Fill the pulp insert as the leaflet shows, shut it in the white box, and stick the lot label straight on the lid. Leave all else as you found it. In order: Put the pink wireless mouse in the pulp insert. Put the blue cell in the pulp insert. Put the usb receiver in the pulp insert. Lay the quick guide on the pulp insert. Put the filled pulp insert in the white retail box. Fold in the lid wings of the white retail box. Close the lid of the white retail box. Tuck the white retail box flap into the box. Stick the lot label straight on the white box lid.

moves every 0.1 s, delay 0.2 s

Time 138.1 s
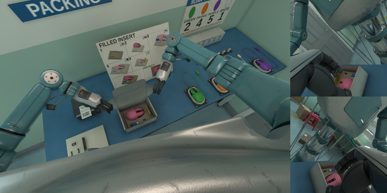C562 R515635336487596477453473416042t515518624i521575625m504575625e568581312 L450635307525597493406526523042t515482625i521425625m505425625e394594252 E487562

R488500507 L503500513
R487500501 L508500510
R486500496 L512500508
R486500493 L514500506
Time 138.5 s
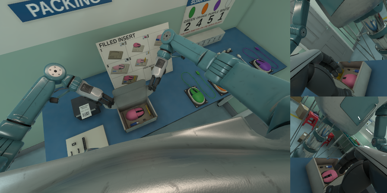C562 R510635340487596477453473416042t515518624i521575625m504575625e560579315 L450635314525597493406525523042t515482625i521425625m505425625e397593258 E487562

R487500493500501500500 L514500504500499500500
R491500494500506500500 L510499502500494500500
R496500494500511500500 L507499499500489500500
R500500495500514500500 L504500497500486500500
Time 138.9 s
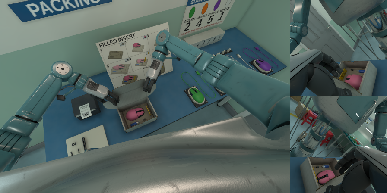C562 R504635337487597477452474417042t515518624i521575625m504575625e557580315 L456635316525597493406525522042t515482625i521425625m505425625e401594261 E487562

R501500496500514500500 L503500497501486500500
R500500496500515500500 L503500497500485499500
R500500496500516500500t500500501e526507488 L503500497500484499500t500499499
R501500494500517501500t500501501 L504500496500483500500
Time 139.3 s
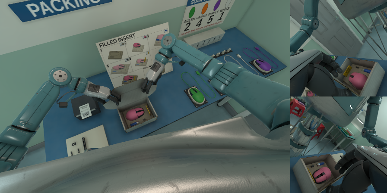C562 R503635335483597481433474430043t515518624i521575625m504575625e568585310 L458634315525597499403525500043t515483625i521425625m505425625e398597253 E487562

R501500493500518501500 L504500495500482500500
R500501493500518500500 L505500495500482500500m499500500
R499501493500517500500t502502500 L505500496500483500500t501498500
R499501493500516501500 L506500497500484500500t502497500
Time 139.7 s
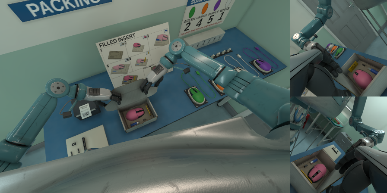C562 R503635333479597487418475449043t514517625i521575625m504575625e579588303 L460634314524597506407525475043t514483624i521425625m504425625e396599243 E487562

R498500493499516501500 L507500497500484500500m500499500e507508480
R497500493499517500500 L507501497500483500500
R497501493500517500500t502502499 L508501498500483500500t502498500
R495501492500517500500 L510500499500483500500
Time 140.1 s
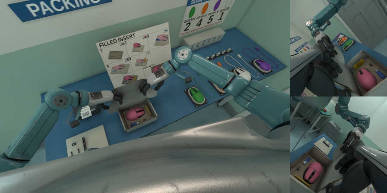C562 R503635330476597491409474468042t514518625i521575625m504575625e585590298 L462634312523597511414525455042t514482624i521425625m504425625e398601237 E487562

R493500492500517500500 L511500500500483500500
R490500492500515501500 L512500502500485500500t503499500
R489500492500511501500 L513500503500488500500
R488500493500506500500t502500500 L513500504500493500500
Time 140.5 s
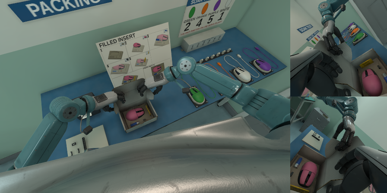C562 R500635328475597497404475492041t515519624i521575625m504575625e591592291 L466635312519597516428525436041t514481624i521425625m504425625e404605229 E487562

R489500495 L512500504
R492500497 L508500504m499499500
R496499498 L504500502500501500500t501499500
R503497497t501501501 L501497496t500499500
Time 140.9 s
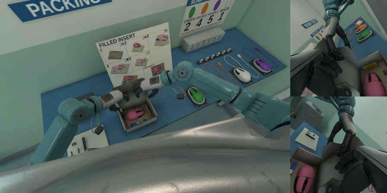C562 R495635325474597499403474499042t516518624i521575625m504575625e590594289 L471634314518597518434525430042t516481624i521425625m504424625e412609228 E487562

R509494495 L498494490
R513489490 L498490483m501501500
R515485486 L500486479
R515484484 L502484479
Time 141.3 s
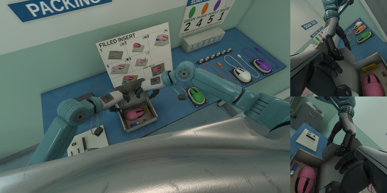C562 R497633323474597500403474499042t516518625i521575625m504575625e592593288 L471633312518597518433525430042t516481624i521425625m503424625e411609227 E487562

R513485486t499500500 L502484481t499500500
R508490491 L501490488t499501500
hold
hold
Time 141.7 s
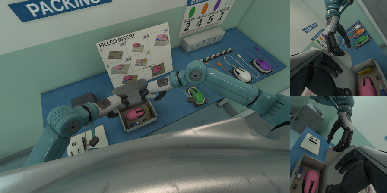C562 R503626317474597500403474499041t516519625i521575625m504575625e600589285 L471626303518597518433526430041t516481624i521425625m504425625e409608222 E487562

hold
hold
R505493504498502501500 L486495499499498498500e494497493
R511485508497505501500 L470491497498495497500e483491487
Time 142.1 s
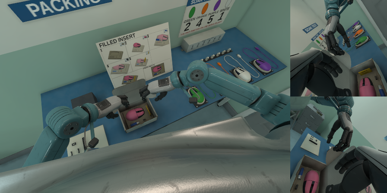C562 R503626317474597499403474499041t516519625i521575625m504575625e601588285 L471626303518597518433525430042t515481624i521425625m504425625e409608221 E487562

R515478512495507501500 L458488495498493496500
R518474514493508501500 L450486495497492495500
R521473518492509501500 L446484495496492494500
R523476522492510501500 L447482495496491494500e469473480
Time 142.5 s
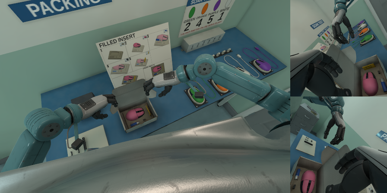C562 R508619320473596496404473508041t516519625i521575625m504575625e604585285 L458622301522596517440527425042t515481624i521425625m504425625e402604216 E487562

R524487527492511502500 L453475497496489493500e477477483
R522499530492512503500 L465470500496488492500
R513513529491512503500 L494477509496488492500
R501524525491512503500 L521490518496488492500
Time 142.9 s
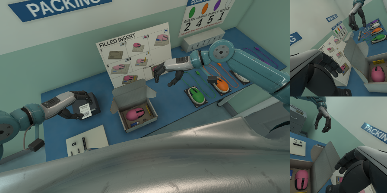C562 R518611330469594489408473526041t516519625i521575625m504575625e610578286 L437612300529594515455527415042t515481624i521425625m504425625e389593208 E487562

R488530518492512503500 L529514523497488492500
R479531510493511503500 L524535524498490492500
R475529504494509503500 L519546522498491493500
R476525500495508503500 L517546520499492494500
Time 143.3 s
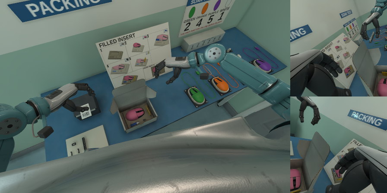C562 R516621339462591483415473546041t516519625i521575625m504575625e605583286 L444612307538591516474527407042t515481624i521425625m504425625e394598213 E487562

R480516495497505502500 L520534514499494496500
R485507490 L523520508
R486502486500501500500 L523509503500498500500
R486500483 L522504499e523508499
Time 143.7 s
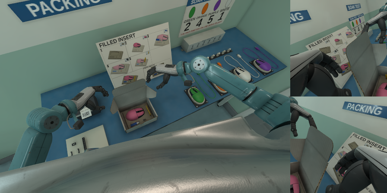C562 R507629339457588481421473555041t516519625i521575625m504575625e598590285 L452628315544588517485526405042t515481624i521425625m504425625e408606215 E487562

R488500483 L519502497e520506497
R492501485t500499499 L516501496
R494501486 L514501494
R496502486 L513502493
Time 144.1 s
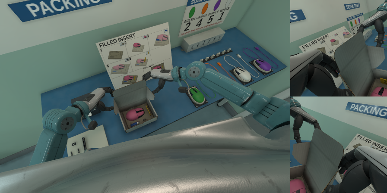C562 R501630331457588481421473555042t515518625i521575625m504575625e597592283 L462630314543588518486526405042t515482624i521425625m504425625e418610215 E487562

R499503486 L512504492
R501505486t501501500 L510505490
R503507487 L509507488
R504508486 L507508487
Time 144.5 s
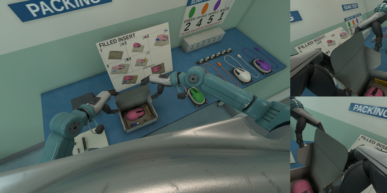C562 R501631326457588481421473555043t514517624i521575625m504575625e598593281 L466631311543588518486526405042t515482624i521425625m504425625e422610212 E487562

R505510486 L507510487
R507512487 L505512486
R508513488 L503514486t501500500
R509514490t501501501 L501514487
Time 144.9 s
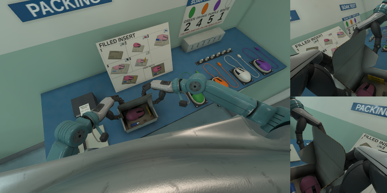C562 R503636320457588481421473555042t515518624i521576625m504575625e601593275 L470635305543588518486526405042t515482624i521424625m504425625e424609205 E487562

R512515493 L497515487
R514516495 L495515486
R512517492 L497516485i501502500
R510517489i500498500 L501517486
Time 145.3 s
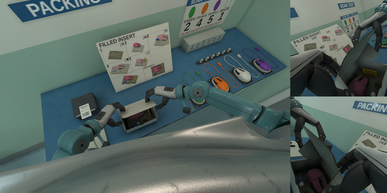C562 R508642316456588481421473555042t515519625i521576626m504575625e605591272 L469641299543588518486527405043t515482624i521424625m504425625e422607199 E487562

R507518491 L502518489
R504519494i500499500 L502519493i499500500
R502519497 L501519497
R501518500 L500518500
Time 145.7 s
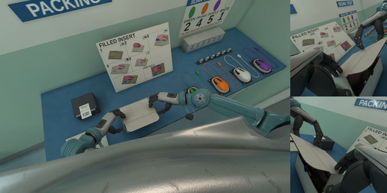C562 R511648313456588481421473555042t515519625i521575626m504576625e606591270 L469648295543588518486527405042t515482624i522425625m504425625e421605196 E487562

R500512501 L499511501
hold
Rt500499499
hold
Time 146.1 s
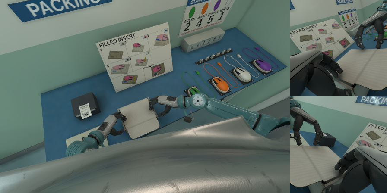C562 R511654312456588481421473555041t515519625i521575626m504575625e604593268 L469654294543588518486526405042t515482624i521425625m504425625e420605196 E487562

R500498500 Lt500503500i500496500m500497500
R500489499501499499500 Lt500508500i500491500m500491500
R499479497502498499500e510489506 Lt500514500i500486500m500486500
R497478491506492496500e509489508 Lt500517500i500484500m500483500
